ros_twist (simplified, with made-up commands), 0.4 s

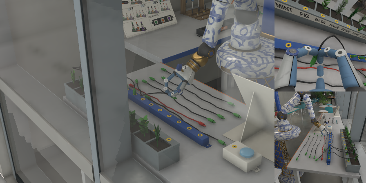R 598 55 108, 76 -15 -64, -24 -97 -7, 1, tips 0 -15 133, 3 0 134, -6 4 134. Base. Camera 1644 1354 1013, -50 -73 -47, -81 59 -5

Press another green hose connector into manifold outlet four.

twist: {linear: {x: 0.077, y: -0.048, z: -0.011}, angular: {x: -0.56, y: -1.05, z: 0.23}}
gripper: {position: 0.003}
thumb: {thumb_x: 0.000, thumb_y: 0.000, thumb_z: 0.000}
index: {index_x: 0.000, index_y: 0.000, index_z: 0.000}
middle: {middle_x: 0.000, middle_y: 0.000, middle_z: 0.000}
cmd_vel: {linear: {x: 0.000, y: 0.000}, angular: {z: 0.000}}
